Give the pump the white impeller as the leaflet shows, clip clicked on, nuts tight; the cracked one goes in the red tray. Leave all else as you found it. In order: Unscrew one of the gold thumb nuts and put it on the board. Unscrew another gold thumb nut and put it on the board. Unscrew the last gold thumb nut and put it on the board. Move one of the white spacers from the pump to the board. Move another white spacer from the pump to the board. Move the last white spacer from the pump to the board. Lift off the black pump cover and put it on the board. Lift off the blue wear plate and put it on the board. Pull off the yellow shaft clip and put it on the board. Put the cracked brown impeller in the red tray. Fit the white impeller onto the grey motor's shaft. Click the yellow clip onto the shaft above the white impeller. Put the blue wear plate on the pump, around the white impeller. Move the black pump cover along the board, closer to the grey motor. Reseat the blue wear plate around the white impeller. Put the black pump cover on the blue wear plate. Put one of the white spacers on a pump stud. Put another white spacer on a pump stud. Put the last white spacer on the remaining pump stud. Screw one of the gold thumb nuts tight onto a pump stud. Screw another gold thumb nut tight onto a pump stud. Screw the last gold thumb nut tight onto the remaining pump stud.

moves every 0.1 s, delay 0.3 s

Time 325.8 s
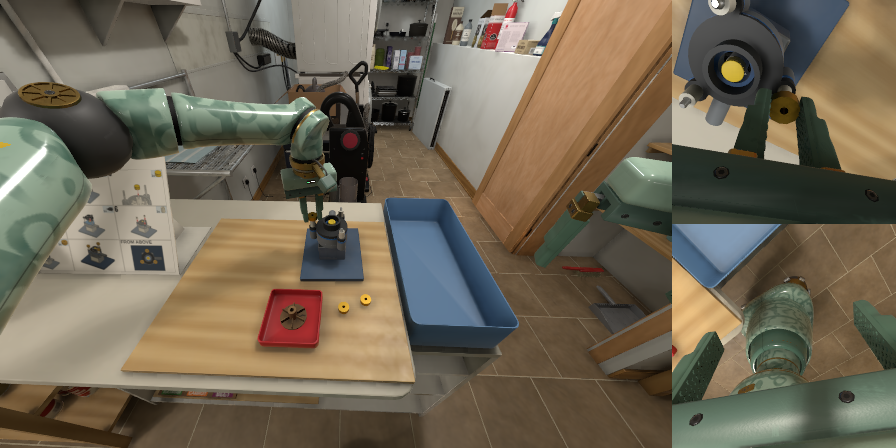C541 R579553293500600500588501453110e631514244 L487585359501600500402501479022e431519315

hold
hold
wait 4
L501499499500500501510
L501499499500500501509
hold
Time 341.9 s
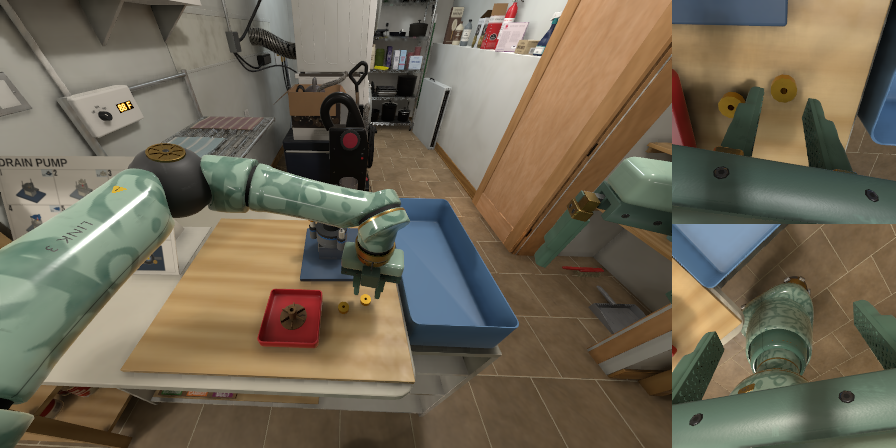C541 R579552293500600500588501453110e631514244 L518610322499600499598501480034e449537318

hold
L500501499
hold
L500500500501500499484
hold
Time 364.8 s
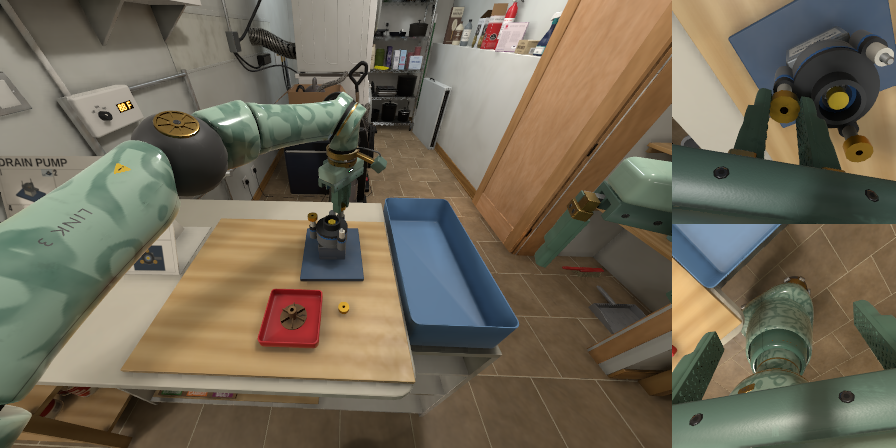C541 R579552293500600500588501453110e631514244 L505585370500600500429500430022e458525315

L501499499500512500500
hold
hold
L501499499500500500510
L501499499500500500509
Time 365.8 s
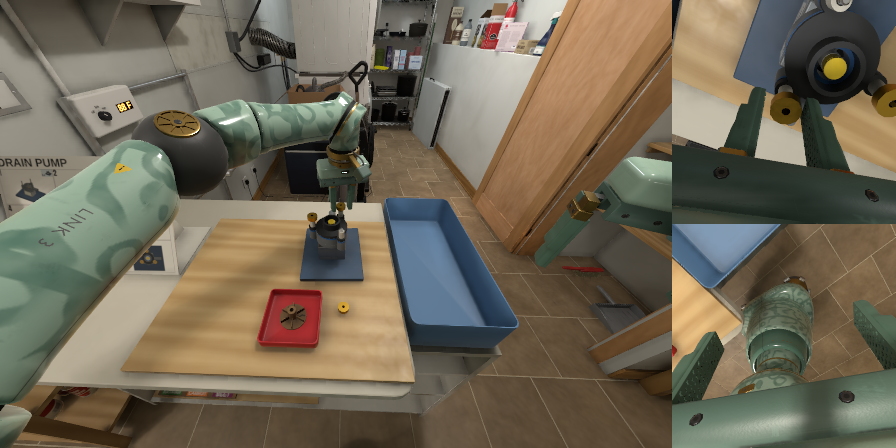C541 R579552293500600500588501453110e631514244 L505585370500600500403500476031e458525315

L500500499501441499500
L499499500501439499500
L500499500501439499500
L500499499501439499500
L499500499500439499500
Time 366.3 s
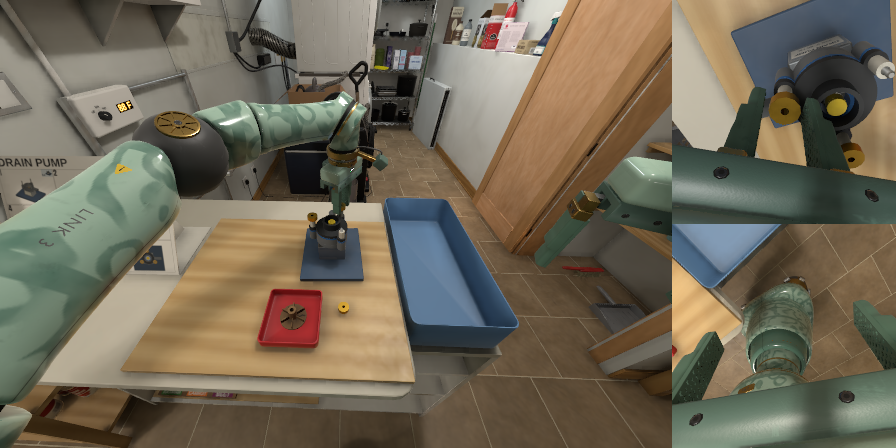C541 R579552293500600500588501453110e631514244 L505585370500600500467500406031e458525315

L499500499500439499500
L500500500501439499500
L500499500501439500500
L500499499500439499500
L500500499501439499500
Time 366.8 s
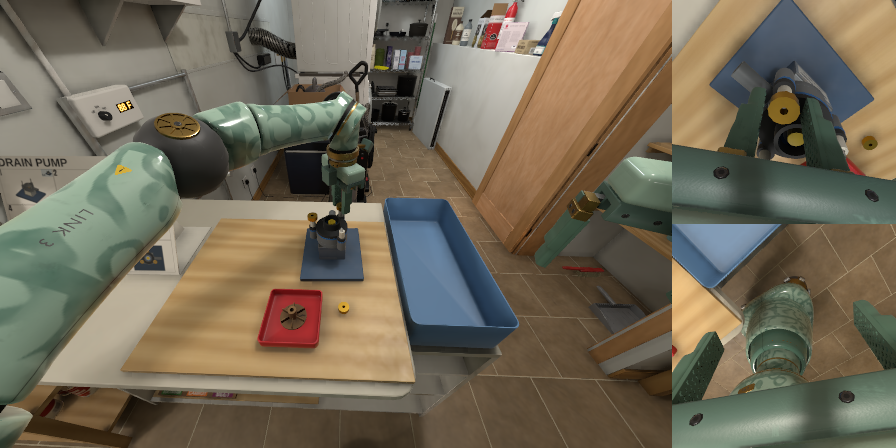C541 R579552293500600500588501453110e631514244 L505585370500600500563500422031e458526315

L499500500501439499500
L500499500501439499500
L500499499500439499500
L500500499500439499500
L499500499500439500500
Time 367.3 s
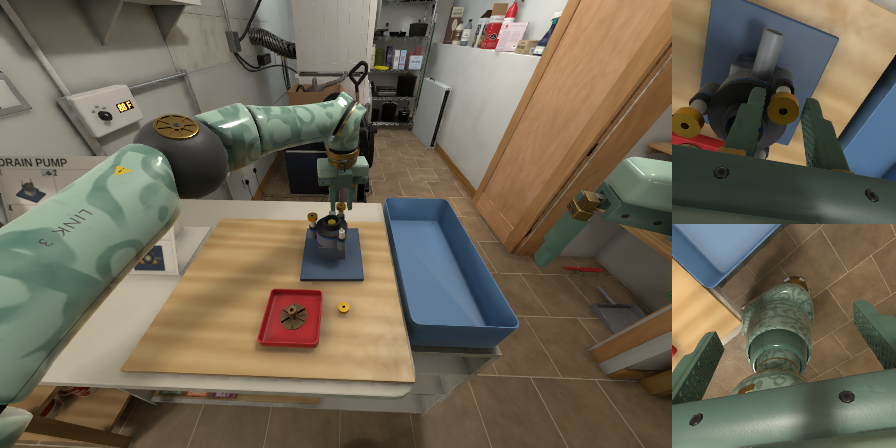C541 R579552293500600500588501453110e631514244 L505585370500600500597500523031e457526316

L499499499501439500500
L500499499501439499500
L500499500501439499500
L500500500500439499500
L500500499500440499500
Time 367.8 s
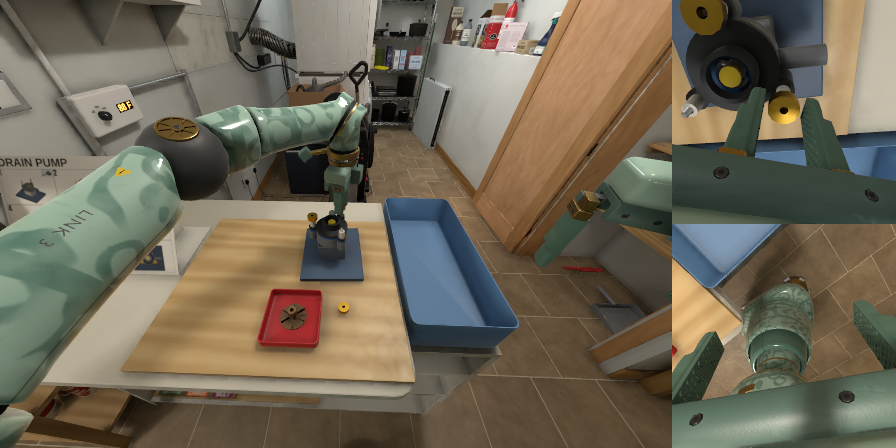C541 R579552293500600500588501453110e631514244 L505585370499600500521500598031e457527316

L500499499500446499500
L499499499500455499487
L500500499500472500500
L500500500500488500500
hold
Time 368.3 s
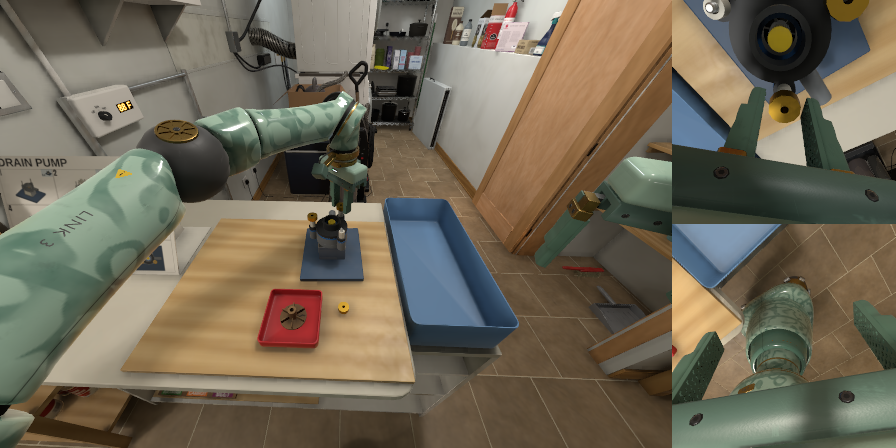C541 R579552293500600500588501453110e631514244 L505585370500600500426500567031e457528316

L500500500501501500500
L500500500500512500495
L500500500500527501500
L500500500500542501500
L500500500500553501500
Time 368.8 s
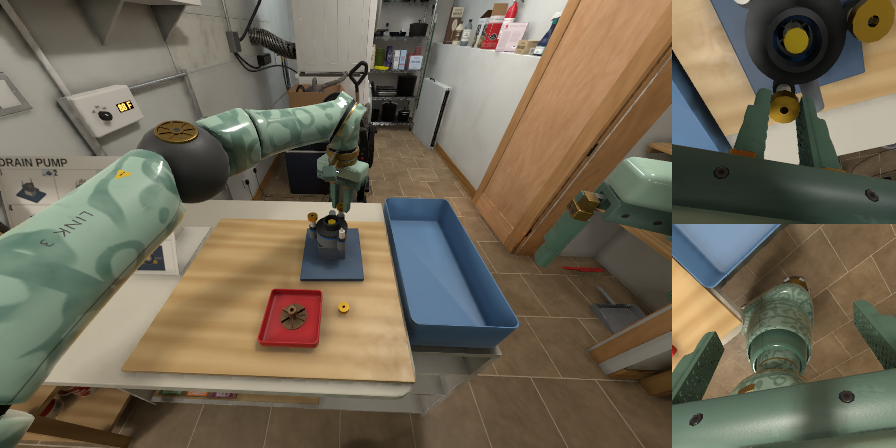C541 R579552293500600500588501453110e631514244 L505585370500600500418500558022e457528316

L500500500500559501500
L500500500500561501500
L500500500500561501500
L500500500500561501500
L500500500500561501500
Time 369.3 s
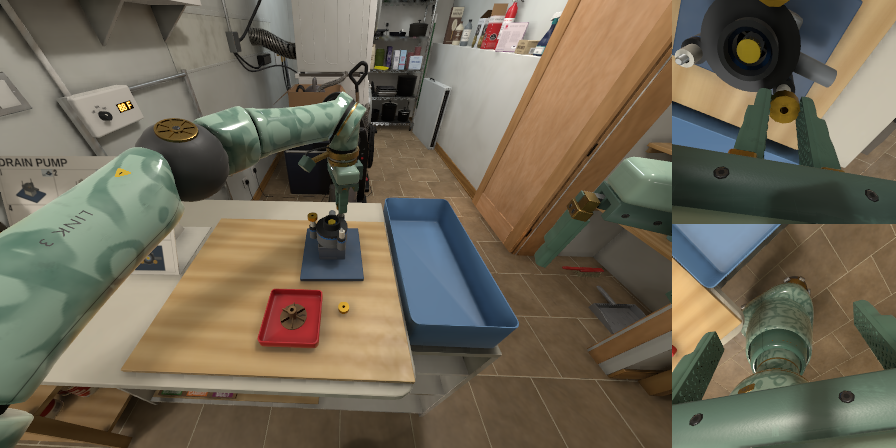C541 R579552293500600501588501453110e631514244 L505585370500600500488500599022e457527316

L500500500500561501500
L500500500500561502500
L500500500500561502500
L500500500499561501500
L500500500499561501500
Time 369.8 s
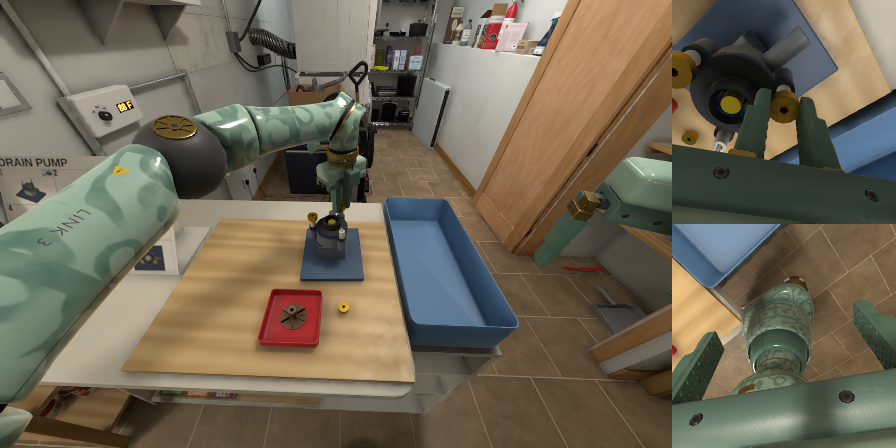C541 R579552293500600501588501453110e631514244 L505585370500600500590500544022e457526316

L500500500500561501500
L500500500500561501500
L500500500500561501500
L501500500500561501500
L501500500500561501500
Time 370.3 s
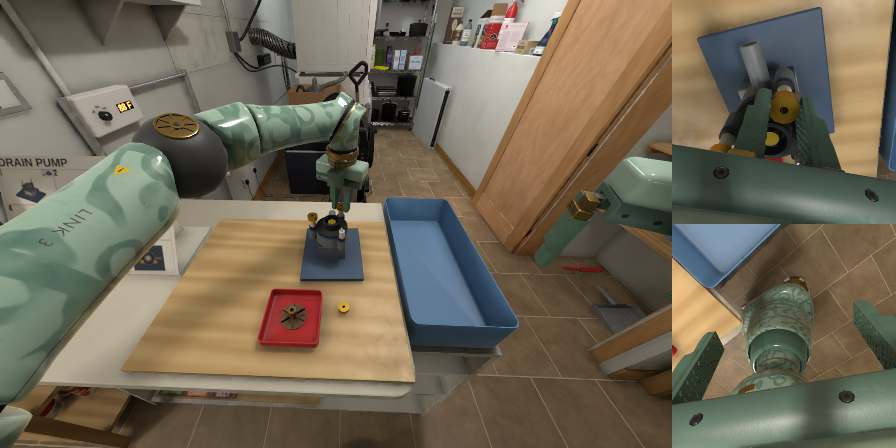C541 R579552293500600501588501453110e631514244 L505585370500600500578500438022e457526316

L501500500500561501500
L501500500500561501500
L501500500500562501500
L500500500500562501500
L500500500499561501500
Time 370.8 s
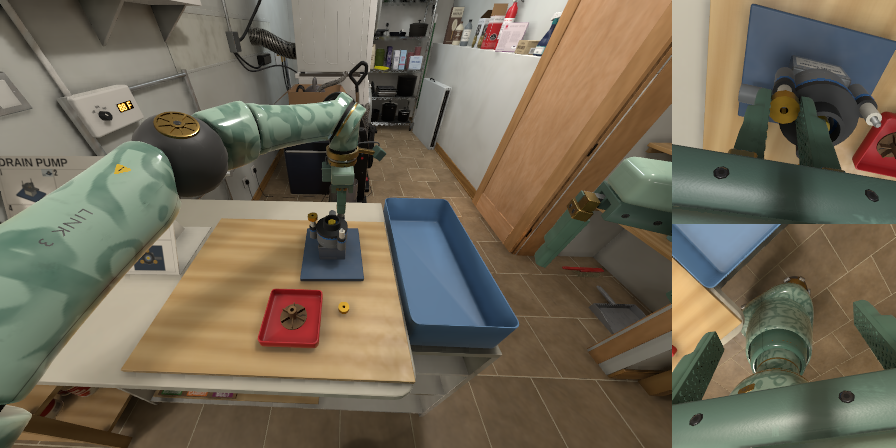C541 R579552293500600501588501453110e631514244 L505585370500600500478500402022e458525316

L500500500499554501500
L501500500500544501500
L501500500500528501500
L500500500500512501500
hold
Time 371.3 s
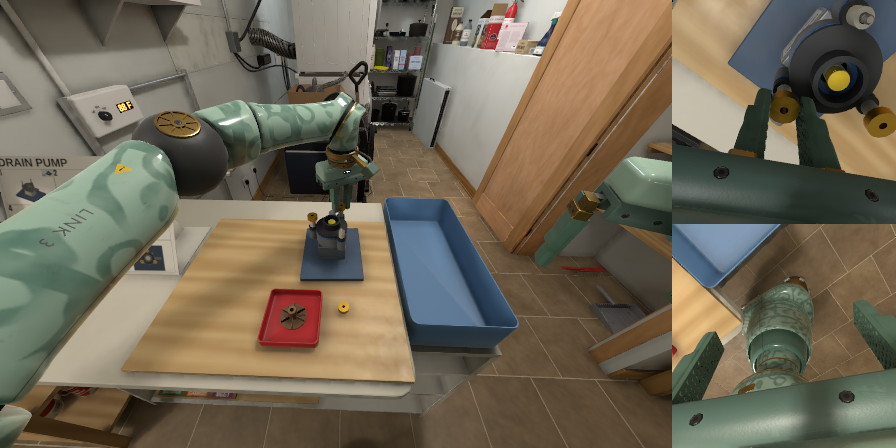C541 R579552293500600501588501453110e631514244 L505585370500600500408500461022e458525316

hold
L500499500500500500510
L500499500500500500509
hold
L500500499500489501500
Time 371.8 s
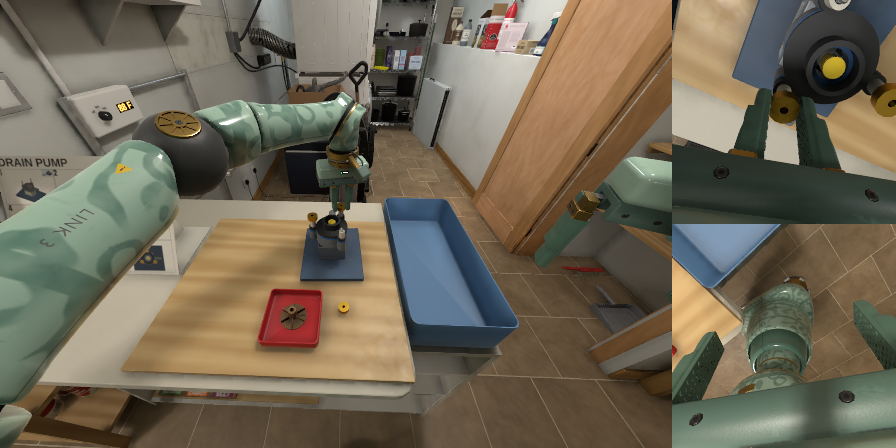C541 R579552293500600501588501453110e631514244 L505585370500600500403500478025e458525315

L500499499501475500500
L500499499501461500500
L500499500501450499500
L500500499500445499500
L500500499500443499500
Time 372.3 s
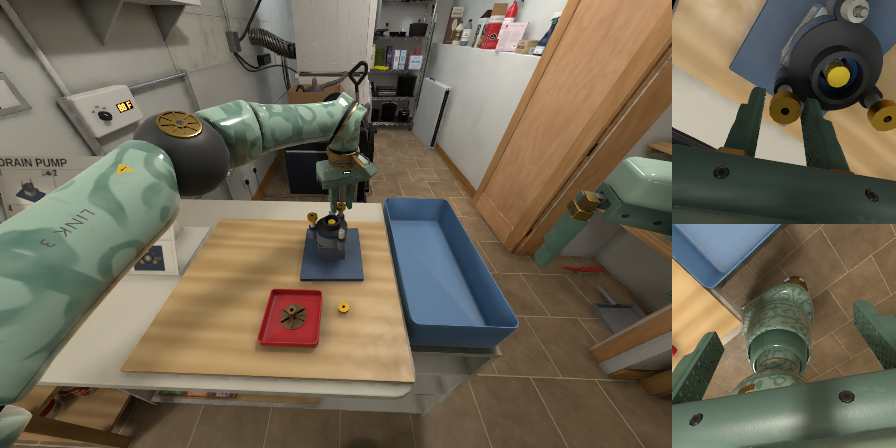C541 R579552293500600500588501453110e631514244 L505585370500600500411500455031e458525315

L500499499501443499500
L500499500501443499500
L499499500501443499500
L500500499501443499500
L500500499500443499500
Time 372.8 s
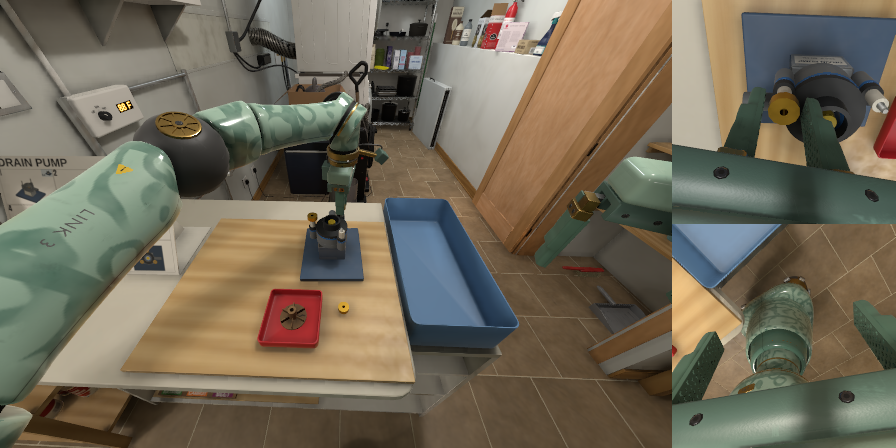C541 R579552293500600500588501453110e631514244 L505585370500600500502500400031e458525315

L500500499500443499500
L500499499500443500500
L499499500501444500500
L500500500501444499500
L500500499501443499500
